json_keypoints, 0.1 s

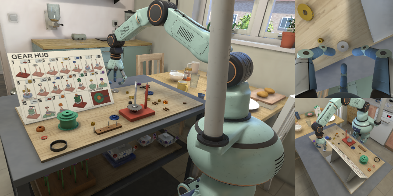R 624 12 66, 1 0 -100, 91 41 1, 47, tips 0 -31 133, 27 16 133, -27 16 133. Base. Camera -295 715 466, 62 -68 -39, -71 -70 8
{"arm": {"points": [622.7, 11.5, 185.8, 593.3, -1.9, 65.5, 654.4, 25.2, 66.1], "thumb": [0.0, -31.4, 132.8], "index": [27.2, 15.7, 132.8], "middle": [-27.3, 15.7, 132.6]}, "base": [0.0, 0.0, 0.000]}

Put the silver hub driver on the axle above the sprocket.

{"arm": {"points": [620.2, 11.7, 177.8, 590.9, -1.7, 57.5, 651.9, 25.4, 58.1], "thumb": [0.0, -31.2, 132.6], "index": [27.4, 15.3, 132.6], "middle": [-27.5, 15.7, 132.5]}, "base": [-0.1, 0.0, 0.000]}
